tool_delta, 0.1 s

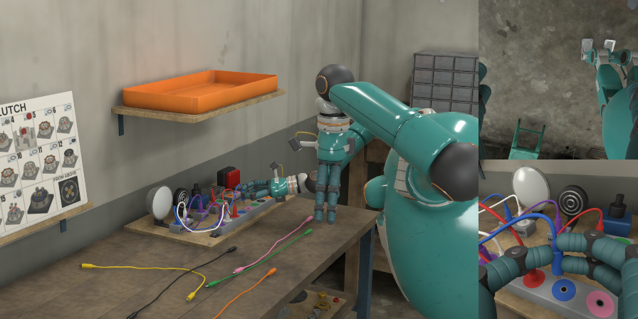R 6 650 1990, -98 18 9, 9 0 100, 3, tips 0 -12 130, 12 6 130, -12 9 131. L 177 427 1242, 0 100 0, 26 0 96, 126, tips 0 75 145, 12 -74 147, -12 -74 147. Base. Camera 752, 0 26 96, 100 0 0

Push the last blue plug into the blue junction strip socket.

R500502503500500500497t500516489i500487492m500486491 L500500500 B500500500
